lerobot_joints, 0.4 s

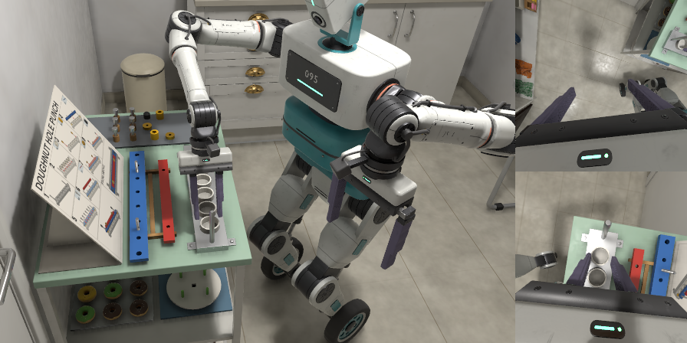R joints 104 16 -111 92 -79 54 8, 492 35 60, 14 30 -94, 90 -43 0, 48. L joints 148 60 -130 80 114 -107 14, 430 450 300, 0 0 -100, 0 -100 0, 128. Torso joints 298. Base. Camera 998 816 972, -50 -59 -64, -79 61 6
{"right_j1.pos": 103.9, "right_j2.pos": 16.2, "right_j3.pos": -111.1, "right_j4.pos": 92.2, "right_j5.pos": -79.4, "right_j6.pos": 53.6, "right_j7.pos": 8.2, "right_grip.pos": 37, "left_j1.pos": 148.4, "left_j2.pos": 59.5, "left_j3.pos": -129.9, "left_j4.pos": 79.8, "left_j5.pos": 113.9, "left_j6.pos": -107.4, "left_j7.pos": 14.0, "left_grip.pos": 100, "t1.pos": 298.2, "forward.pos": 0.0, "left.pos": 0.0, "turn_left.pos": 0.0}

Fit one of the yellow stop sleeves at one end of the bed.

{"right_j1.pos": 108.2, "right_j2.pos": 28.1, "right_j3.pos": -111.8, "right_j4.pos": 99.7, "right_j5.pos": -75.0, "right_j6.pos": 59.5, "right_j7.pos": -3.6, "right_grip.pos": 30, "left_j1.pos": 148.5, "left_j2.pos": 59.4, "left_j3.pos": -129.9, "left_j4.pos": 79.6, "left_j5.pos": 114.0, "left_j6.pos": -107.6, "left_j7.pos": 14.0, "left_grip.pos": 100, "t1.pos": 297.1, "forward.pos": -0.3, "left.pos": 0.0, "turn_left.pos": 0.0}
